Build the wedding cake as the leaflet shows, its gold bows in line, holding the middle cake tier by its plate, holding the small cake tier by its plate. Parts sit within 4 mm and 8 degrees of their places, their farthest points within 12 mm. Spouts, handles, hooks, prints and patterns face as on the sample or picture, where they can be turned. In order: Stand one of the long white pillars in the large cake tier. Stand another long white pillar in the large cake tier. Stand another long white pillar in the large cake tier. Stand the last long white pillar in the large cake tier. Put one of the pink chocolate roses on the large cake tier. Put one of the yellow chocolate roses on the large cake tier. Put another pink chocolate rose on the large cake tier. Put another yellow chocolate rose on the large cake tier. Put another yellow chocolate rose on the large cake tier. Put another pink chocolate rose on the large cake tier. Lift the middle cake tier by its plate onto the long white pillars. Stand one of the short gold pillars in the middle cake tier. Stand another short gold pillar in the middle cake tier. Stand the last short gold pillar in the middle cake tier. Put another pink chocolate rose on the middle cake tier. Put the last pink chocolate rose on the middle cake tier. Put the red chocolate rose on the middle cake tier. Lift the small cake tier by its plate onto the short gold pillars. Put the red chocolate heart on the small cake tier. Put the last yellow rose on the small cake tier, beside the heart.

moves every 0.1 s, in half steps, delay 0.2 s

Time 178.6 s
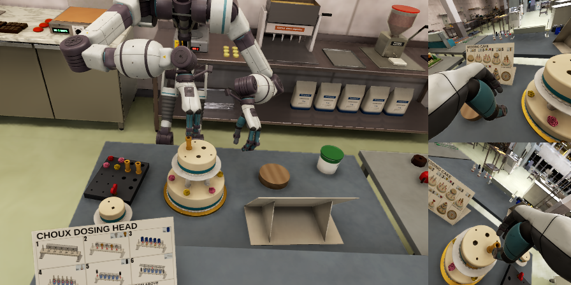C538 R492672501500600500517500401035t521530653i530585655m506586655e376631558 L544706527472593478439501580037t522471654i530413655m506413654e595701654

Rt500504500i500495500m500494500
Rt500504500i500495500m500494500
Rt500504500i500495500m500494500
Rt500503500i500495500m500494500
Rt500503500i500495500m500494500
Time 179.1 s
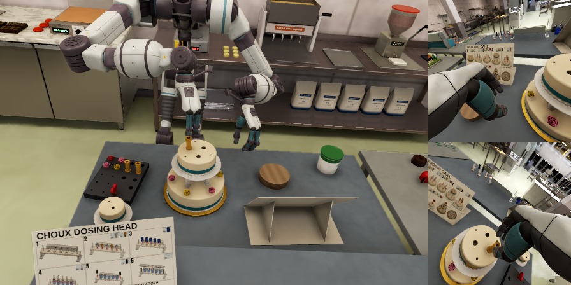C538 R492672501500600500517500401026t521534653i530580655m506580655e376631558 L544706527472593478439501580037t522471654i530413655m506413654e595701654

Rt500504500i500495500m500494500
Rt500504500i500495500m500494500
Rt500504500i500495500m500494500
Rt500504500i500494500m500494499
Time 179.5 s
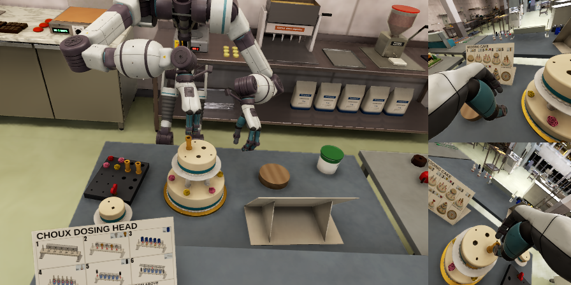C538 R492672501500600500517500401015t522537653i529574655m506572655e376631558 L544706527472593478439501580037t522471654i530413655m506413654e595701654

Rt500504500i500494500
Rt500504500i500495500m500498500
Rt500504500
Rt499504500
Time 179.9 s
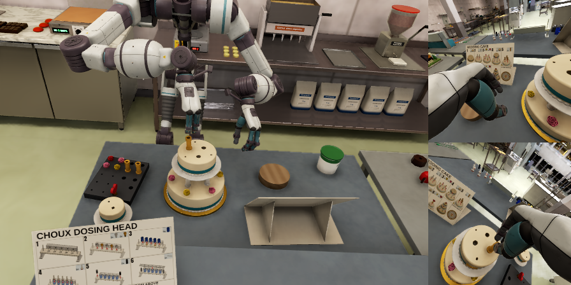C538 R492672501500600500517500401003t522543653i529567655m506565654e376631558 L544706527472593478439501580037t522471654i530413655m506413654e595701654

R500506500t499504500
R500516500t500505500
R499526501t500503500
R497526500t501509497i500493497m500497498
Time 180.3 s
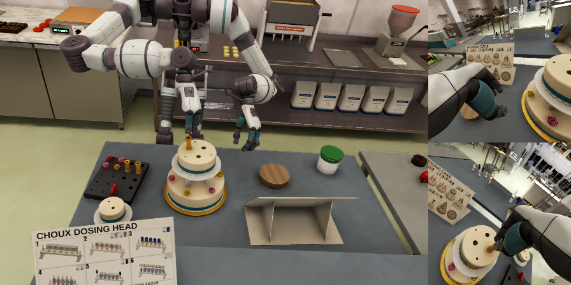C538 R492672501500600500517500401000t521547653i529565655m506565655e376631558 L544706527472593478439501580037t522471654i530413655m506413654e595701654

R497526500t502520492i500485494m501493497
R497526500t503522491i499484493m501493496
R499528501t502514495i499489496m500497499
R499532501t501507497i499492497m500500501
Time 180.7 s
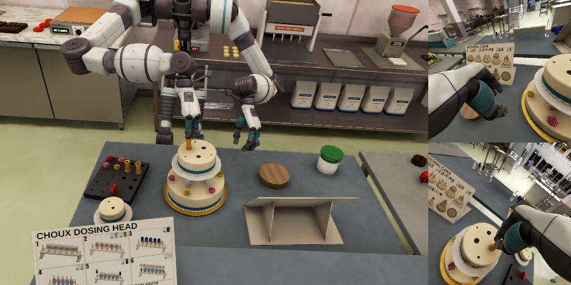C538 R492678501500600500517500401000t521551652i530564655m506562653e376634559 L544706527472593478439501580037t522471654i530413655m506413654e595701654

R497532500503500500500t501503499i500494498m500501502
Rt501503499
R497518497
R499502499e497494497
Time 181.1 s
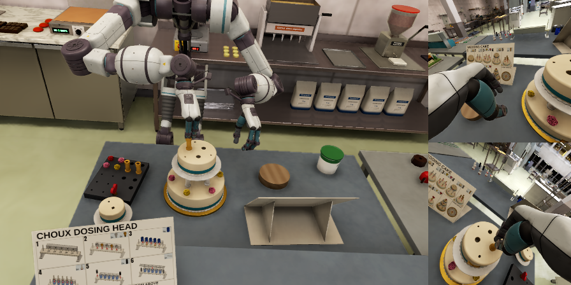C538 R492679501500600500517500401000t521550652i530563655m506559651e376636559 L544705527472593477439501579037t522471654i530413655m506413654e595701654

R500496497
R500496500
R500498500
Rt501506499i500497499m500503501
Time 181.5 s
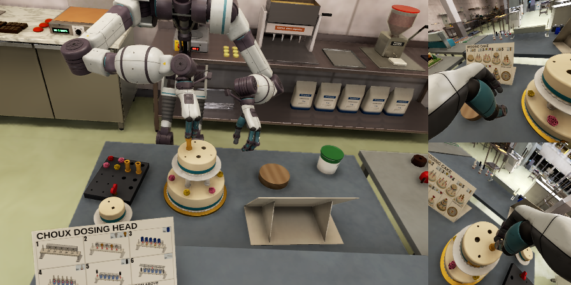C538 R492679501500600501517501401000t521549653i530563655m506559652e376634558 L544706527472593478439501580037t522471654i530413655m506413654e595701654

Rt501507498i500496498
R500494500t501504499i500498499m500504501
R501482499t500495500i500508501m499511502
R496470501t500486500i500515500m499518502
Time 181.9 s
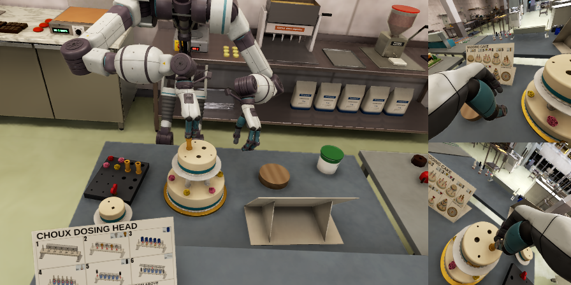C538 R492678501500600501517501401000t521550653i530564655m506561653e376634558 L544705527472593477439501580037t522471654i530413655m506413654e595701654

R487464504t500484501i500516501m500516501
R461478511i500511500m500511500
R433506518e436498528
R414534521t500498500e419510541
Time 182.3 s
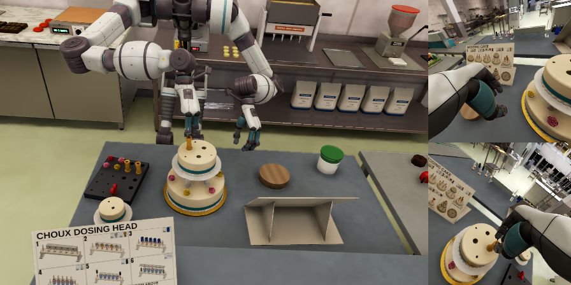C538 R491673501500600501517501401018t521539653i530577655m506578655e375632558 L544706527472593478439501580037t522471654i530413655m506413654e595701654

R413546520e420518548
R417554521e424524550
R421556520e428522552
R424562520e432522553
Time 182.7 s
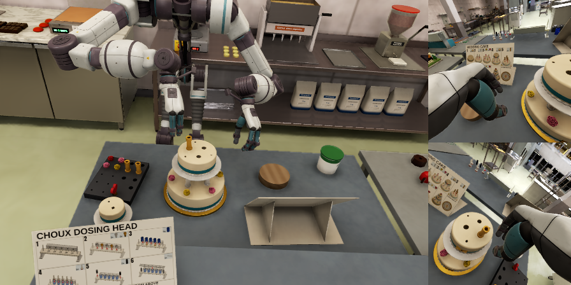C538 R474678505501600501517501401028t521534653i530582655m506582655e360634566 L544706527472593478439501580037t522471654i530413655m506413654e595701654

R424560520e436518555
R424564520e440520556
R428566519e445520558
R433570518e450520556
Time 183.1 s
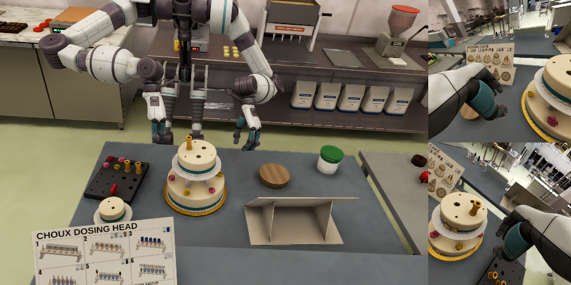C538 R458690509500600501517501401028t521534653i530582655m506583655e345638578 L544706527472593477439501580037t522471654i530413655m506413654e595701654

R438574515e458520552
R445582514e466524546
R454586512e475524541
R468582510e487526530
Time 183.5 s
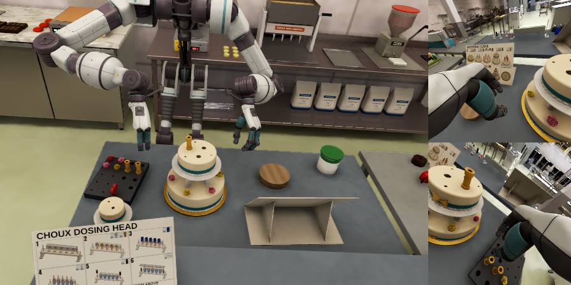C538 R443705513500600501517501401028t521534653i530582655m506583655e334643589 L544706527472593478439501580037t522471654i530413655m506413654e595701654

R483564505e498524518
R494542503e501516510
hold
hold
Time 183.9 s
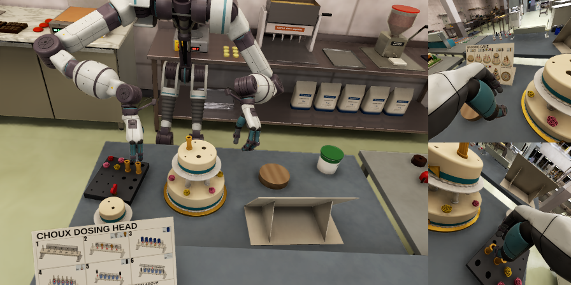C538 R436722515500600501517501401028t521534653i530582655m506583655e330648596 L544705527472593478439501580037t522471654i530413655m506413654e595701654

R500500500
hold
R500514500
R500536500
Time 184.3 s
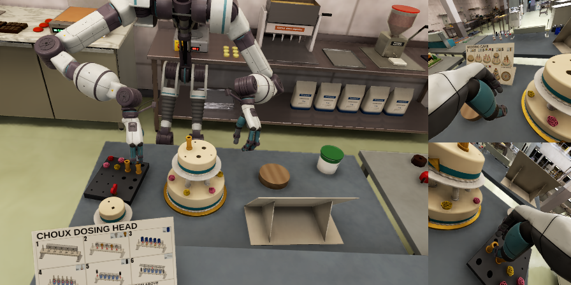C538 R435724515500600501517501401028t521534653i530582655m506583655e331649597 L544706527472593478439501580037t522471654i530413655m506413654e595701654

R500548500
R500544500
R500528500
R500512500
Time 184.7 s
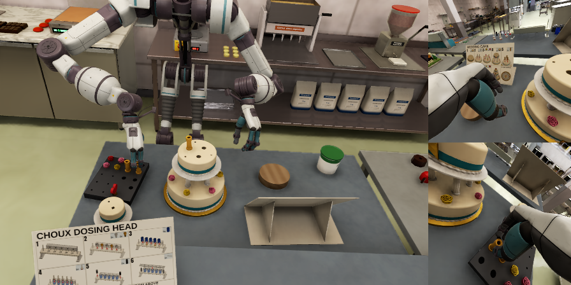C538 R435731515500600501517501401028t521534653i530582655m506583655e332652597 L544706527472593478439501580037t522471654i530413655m506413654e595701654

R500502500
hold
Rt500501500i499498500m500499500
Rt500505500i499494500m500496500
Rt500506500i500493500m500494500
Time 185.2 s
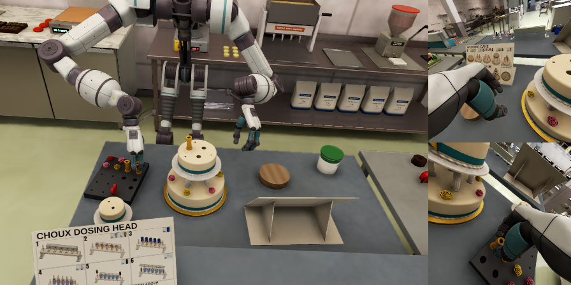C538 R435734515500600501517501401028t521534653i530582655m506583655e332654598 L544706527472593478439501580037t522471654i530413655m506413654e595701654

Rt500505500i500493500m500494500
Rt500505500i500493500m500494500
Rt500499500i500498499m500494500
Rt500504499i500496498m500499499
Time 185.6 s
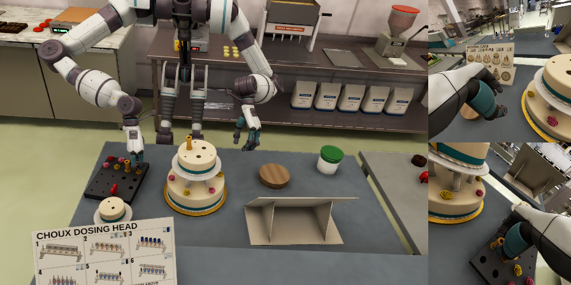C538 R435734515500600501517501401017t521539653i530575655m506577655e332654598 L544706527472593478439501580037t522471654i530413655m506413654e595701654

Rt501510497i500493497m500499498
Rt501515496i500492498m500498498
R500486500t501511497i500493498
R500460500e492478494
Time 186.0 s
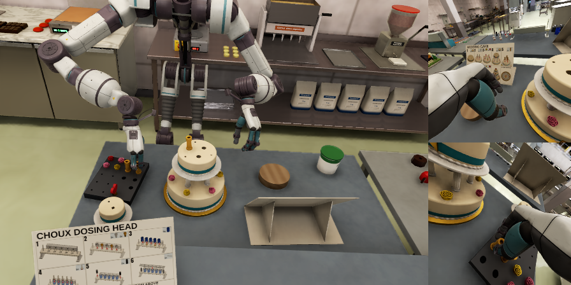C538 R435734515500600501517501401015t521539653i530573655m505575654e332654598 L544706527472593478439501580037t522471654i530413655m506413654e595701654

R501430499t501510497e489464488
R504408496e489458485
R509398489t501511497i499492497m501496498e495456480
R517398480t501512497i499491497e504458472
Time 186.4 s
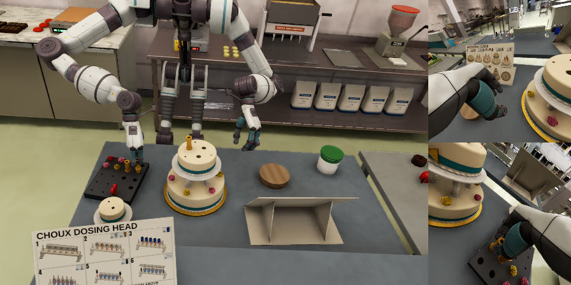C538 R436726515501600501517501401013t521540653i530572655m505575654e331650597 L544706527472593478439501580037t522471654i530413655m506413654e595701654

R527402470t501513496m501495498e517462463
R536410459t501514496i499491497e528466453
R545422448e541470444
R553434439
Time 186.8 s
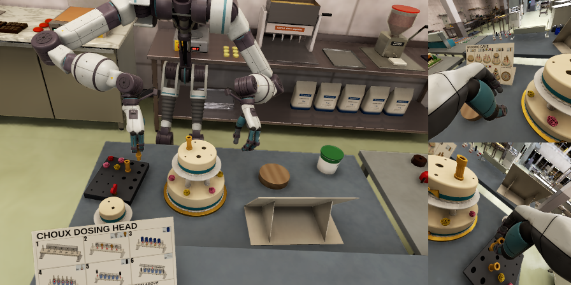C538 R439704511501600501517501401013t521540653i530572655m506575654e332641591 L544706527473593478439501580037t522471654i530413655m506413654e595701654

R563442435
R570450437
R575450443e572480440
R579450453e574476441
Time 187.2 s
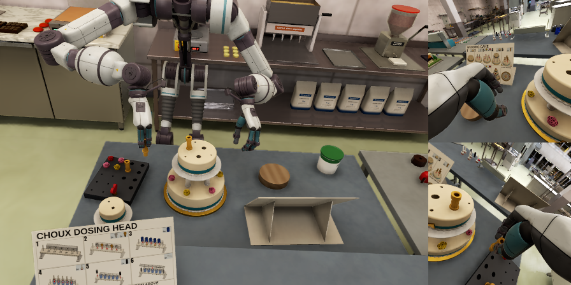C538 R450690499501600501517501401013t521540653i530572655m506575654e343636578 L544706527473594478439501579037t522471654i530413655m506413654e595701654

R585450466e575478446
R592454479e578482452
R594450488e579478456
R595452498e579478459
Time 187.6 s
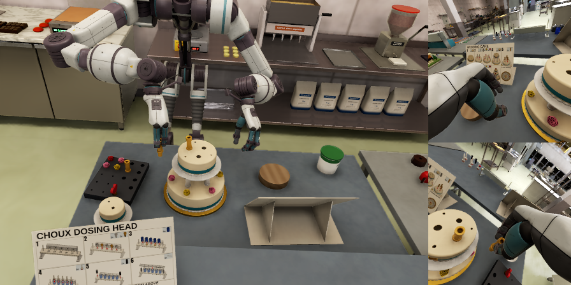C538 R467679489500600502517502401013t521540653i530572655m506575654e359632566 L544706527473594478439501579037t522471654i530413655m506413654e595701654

R597464506e580484463
R600472509497500500500e582486466
R582496507
R555526504
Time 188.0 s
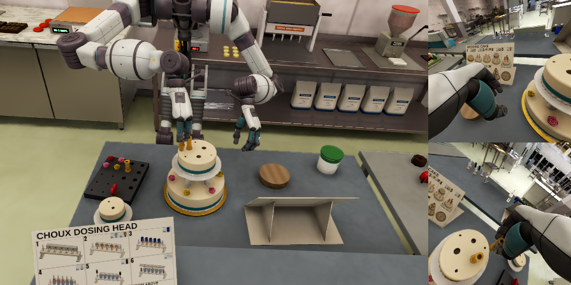C538 R488670488500600501517501401013t521540653i530572655m506575654e376627557 L544706527473594478439501579037t522471654i530413655m506413654e595701654

R525530501
R507516502
hold
hold
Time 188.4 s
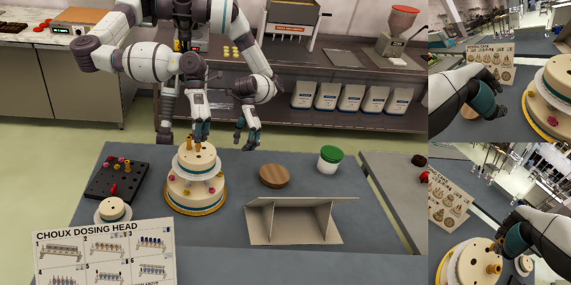C538 R501672489500600501517501401013t521540653i530572655m506575654e387629553 L544706527472593478439501579037t522471654i530413655m506413654e595701654

R500502500
R504516499
R504530499
R504532499
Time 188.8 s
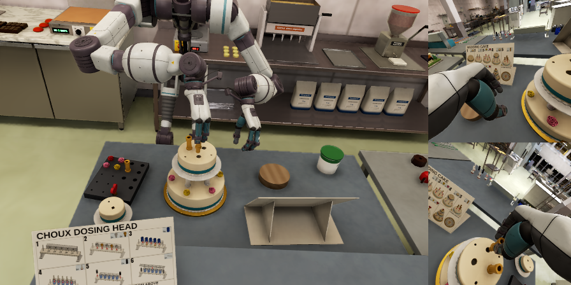C538 R501672489500600500517500401013t521540653i530572655m506575654e387629554 L544706527472593478439501580037t522471654i530413655m506413654e595701654

R501524499
R499520501
R497518500e497502503
R497514500
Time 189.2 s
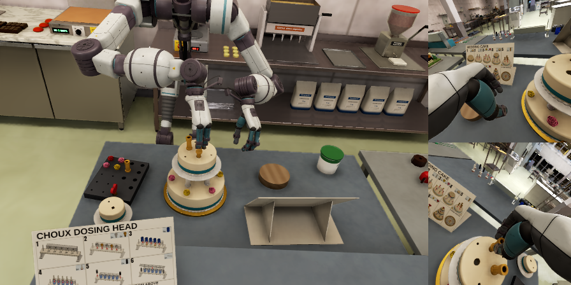C538 R502678489500600500517500401013t521540653i530572655m506575654e388632554 L544706527472593478439501580037t522471654i530413655m506413654e595701654

hold
hold
hold
R499506499t502510497i500493498m500496499
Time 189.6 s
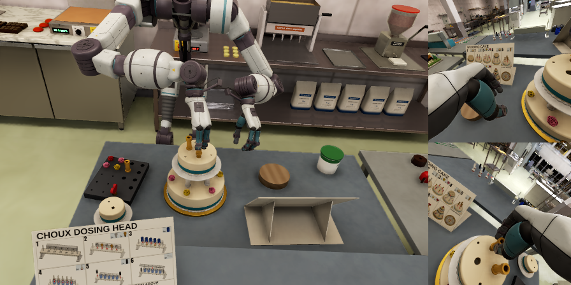C538 R502680489501600500517500401013t521540653i530572655m506575654e388632554 L544706527472593478439501580037t522471654i530413655m506413654e595701654

R499504499t501503499i500498499m500499499
Rt500499500i500501500m500501500
hold
R499502501i500501500m500501500
R499494501t500499500i500501500m500501500
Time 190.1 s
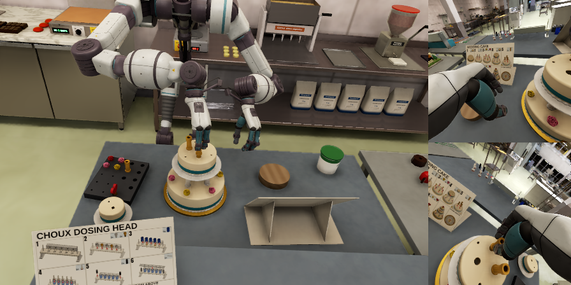C538 R501680489500600500517500401015t521539653i530573655m506576654e388632554 L544706527472593478439501580037t522471654i530413655m506413654e595701654

R500484500t500497500i500503500m500503500
R500474500t500494500i500508500m500506500
R501472504i500508500m500505500
R503476506t500498500i500505500
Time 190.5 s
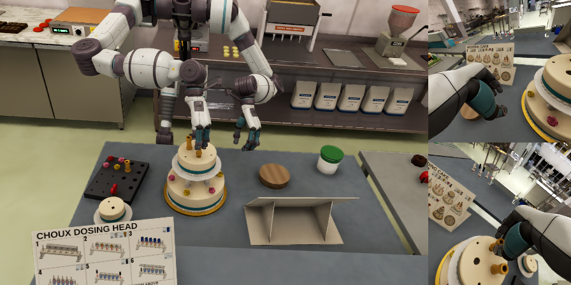C538 R501678489500600500517500401020t521537653i530576655m506579654e388632554 L544706527472593478439501580037t522471654i530413655m506413654e595701654

R503486506
hold
R500500500
hold
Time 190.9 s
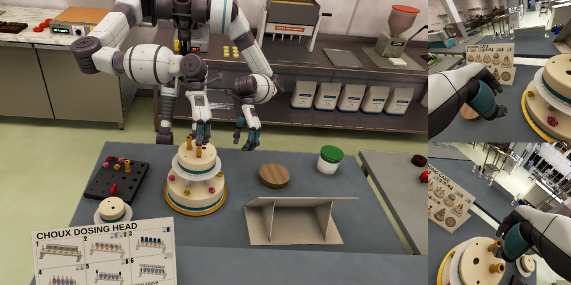C538 R502674490500600500517500401029t521533653i530583655m506583654e388630554 L544706527472593478439501580037t522471654i530413655m506413654e595701654

Rt500502500i500497500m500499500
Rt500505500i500494500m500496500
Rt500505500i500494500
Rt500504500i500494500m500495500
Rt500504500i500494500m500495500
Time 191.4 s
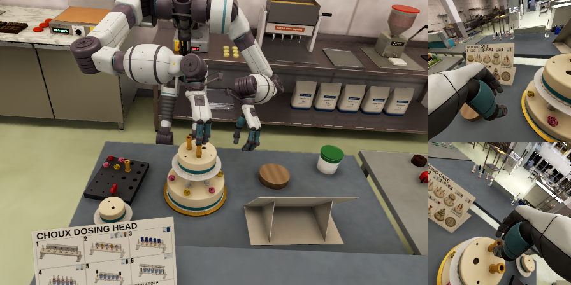C538 R502674490500600500517500401022t521536653i530578655m506580654e388630554 L544706527472593478439501580037t522471654i530413655m506413654e595701654

Rt500504500i500494500m500495500
Rt500504500i500494499m500495500
Rt500504500i500494499m500495500
Rt500504500i500494500m500495500
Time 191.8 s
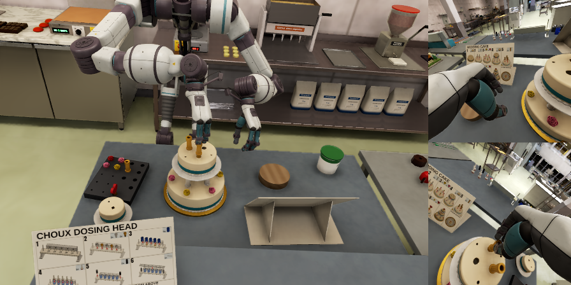C538 R502674490500600500517500401011t521541653i530571655m506574654e388630554 L544706527472593478439501580037t522471654i530413655m506413654e595701654

Rt500504500m500495500
Rt500504500m500495500
Rt500504500m500496500
R500502500t500504500m500497500
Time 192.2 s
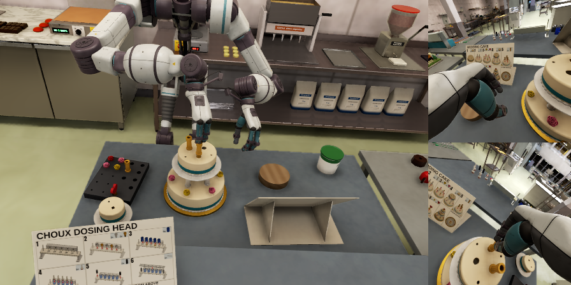C538 R502674490500600500517500401000t522546653i530565655m506568654e388630554 L544706527472593478439501580037t522471654i530413655m506413654e595701654

R500512500t500503499i500497499
R499524499t501514495i499490496m501495498
R496532498t502518493i499488495m501494497
R494540500t501510497i499493498m500498499e494514503
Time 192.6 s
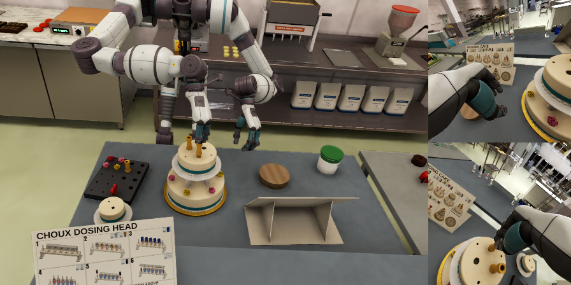C538 R502675490501600500517500401000t522549653i530564655m506564654e388630554 L544706527472593478439501580037t522471654i530413655m506413654e595701654

R494542500t501502500i500498500m500502501
R494538500t501501500i500500499
R494538503t501502499i501501500
R496536501
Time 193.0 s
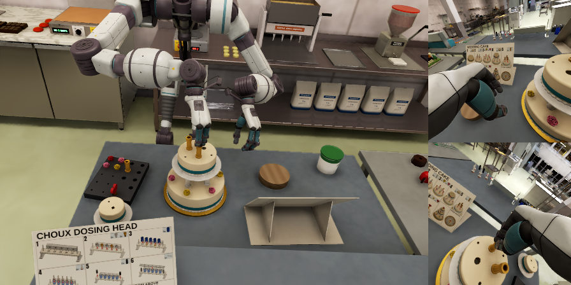C538 R501678489501600499517499401000t520548653i530562654m506562654e387632554 L544705527472593477439501580037t522471654i530413655m506413654e595701654

R497520500
R500506500i500501500
R500502500
hold
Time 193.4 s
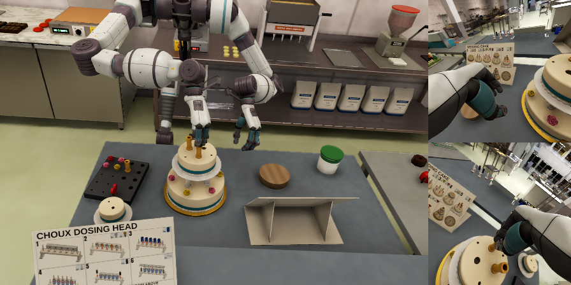C538 R501678489501600499517499401000t521548653i531562654m506563654e387633555 L544706527472593478439501580037t522471654i530413655m506413654e595701654

hold
hold
R500494500
R500480500t500498500i500504501m499505501
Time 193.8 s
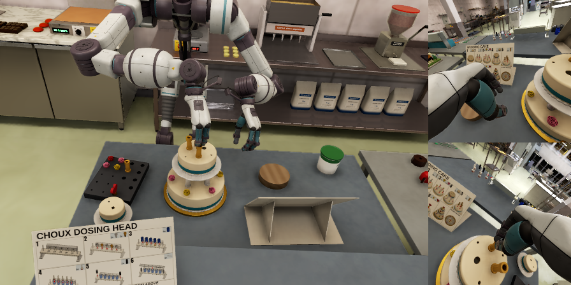C538 R501678490501600500517500401000t521549653i530564654m506563654e387632554 L544705527472593477439501580037t522471654i530413655m506413654e595701654

R490466504t500489500i500513501m499513500e490476498
R473466511t500484501i501515501m500515500
R441484521i500514500m500513500
R412512531
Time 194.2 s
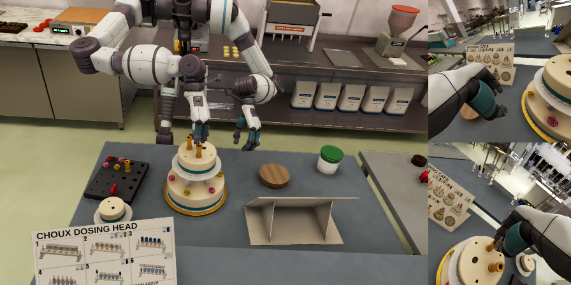C538 R500673490500600500517500401008t521543653i531572655m506572654e386630554 L544706526472593478439501580037t522471654i530413655m506413654e595701654

R401530533e404514540
R402538532t501500500i499501500e407512546
R406544533m500501500e413516549
R409548534e415520552
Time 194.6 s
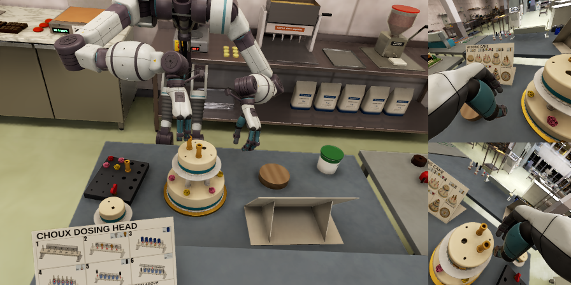C538 R482676496501600500517500401028t521533654i530583655m506582655e370631560 L544705527472593477439501580037t522471654i530413655m506413654e595701654

R409550534e418520555
R409548531e420516561
R409550531e425514563
R411554532e427512566
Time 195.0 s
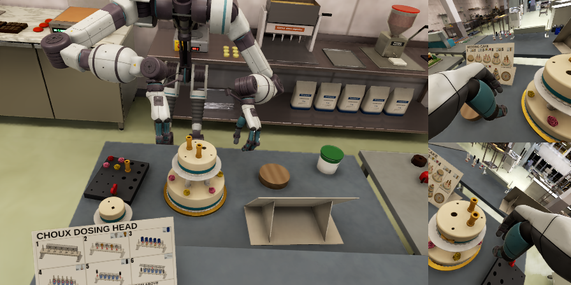C538 R462686503501600500517500401028t521534653i530583655m506583655e351635571 L544706527472593478439501580037t522471654i530413655m506413654e595701654

R413560532e431514567
R418558528e438510569
R419566527e444512567
R422570527e451514565
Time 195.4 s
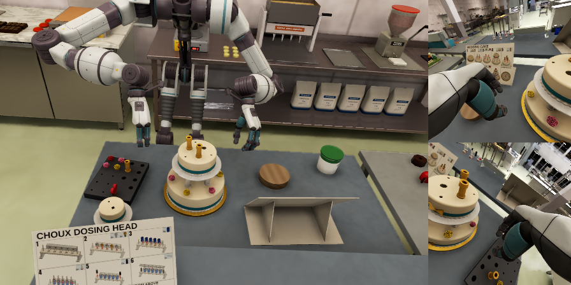C538 R443697510500600500517500401028t521534653i530583655m506583655e335638585 L544705527472593477439501580037t522471654i530413655m506413654e595701654

R431582525e460516560
R442582520e472516550
R461578514
R480564507
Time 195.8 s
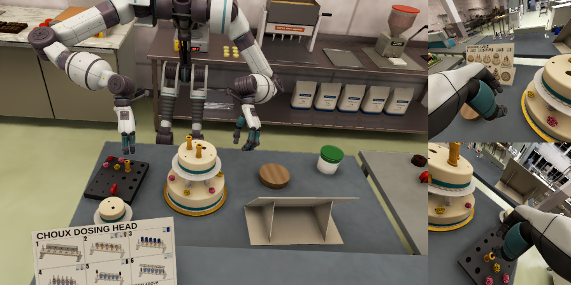C538 R427713516500600500517500401028t521534653i530583655m506583655e325640599 L544705527472593477439501580037t522471654i530413655m506413654e595701654

R494534503
hold
hold
R500500500
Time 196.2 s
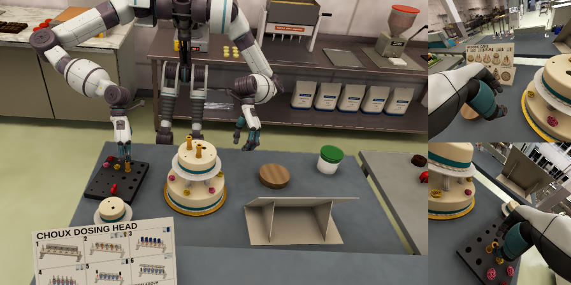C538 R423724517501600501517500401028t521534653i530583655m506583655e323645605 L544706527472593478439501580037t522471654i530413655m506413654e595701654

R500504500
R500522500
R500542500
R500548500
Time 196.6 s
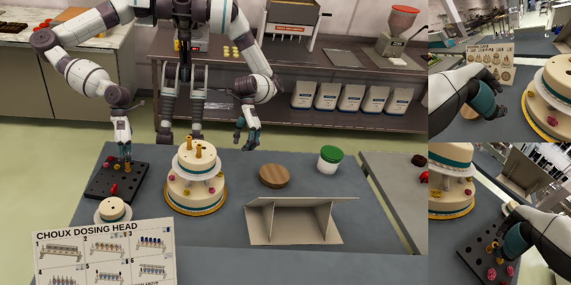C538 R423725517500600500517500401028t521534653i530583655m506583655e323645605 L544706527472593478439501580037t522471654i530413655m506413654e595701654

R499540499e506512497
R500522500
hold
R500500500
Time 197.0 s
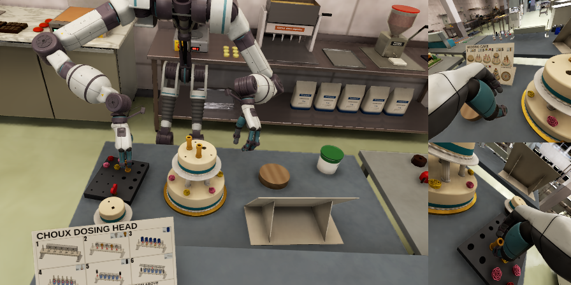C538 R423734517500600501517501401028t521534653i530583655m506583655e324649605 L544706527472593478439501580037t522471654i530413655m506413654e595701654

hold
Rt500502500i500497500m500498500
Rt500506500i500493500m500495500
Rm500495500
Rt500505500i500493500m500495500
